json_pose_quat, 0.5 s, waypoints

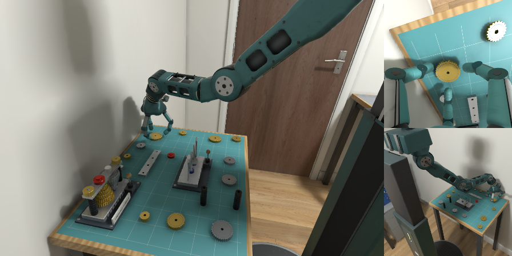R 581 -238 27, 0 0 -100, -70 71 0, 66, tips 0 -41 148, 36 21 148, -36 21 148. Base. Camera 287 497 461, 16 -87 -47, -98 -20 3
{"arm": {"position": [0.581, -0.238, 0.027], "rotation": [0.002, 0.381, -0.925, 0.000], "gripper": 0.066, "thumb": [0.000, -0.041, 0.148], "index": [0.036, 0.021, 0.148], "middle": [-0.036, 0.021, 0.148]}, "base": [0.000, 0.000, 0.000]}

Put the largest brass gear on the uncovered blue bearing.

{"arm": {"position": [0.580, -0.238, 0.008], "thumb": [0.000, -0.042, 0.149], "index": [0.036, 0.020, 0.148], "middle": [-0.035, 0.021, 0.148]}}
